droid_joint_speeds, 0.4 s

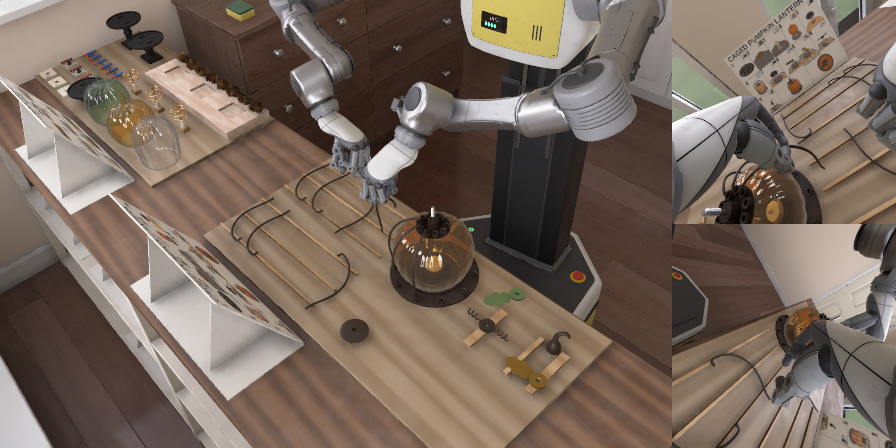R joints 31 65 -47 129 77 -52 -44, 504 -197 919, 29 4 -96, -14 99 0, 8, tips 17 33 123, 18 68 124, 7 47 80, -11 43 71. L joints 85 34 -103 118 34 -67 109, 568 -54 956, -1 -5 -100, -97 25 0, 0, tips 18 -43 122, 19 -58 124, 7 -47 70, -11 -41 65. Torso joints 784. Base. Camera 1386 620 1903, -51 -51 -69, -63 77 -10

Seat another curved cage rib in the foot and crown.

[-0.07, 0.17, 0.04, -0.38, 0.72, -0.16, 0.03, 0.92, 0.000, 0.000, 0.000, 0.000, 0.000, 0.000, 0.000, 0.000, 0.000, 0.000, 0.000, 0.000, -0.03, -0.04, -0.17, 0.24, -0.35, -0.38, 0.14, 1.00, 0.000, 0.000, 0.000, 0.000, 0.000, 0.000, 0.000, 0.000, 0.000, 0.000, 0.000, 0.000, -0.004, 0.000, 0.000, 0.000]
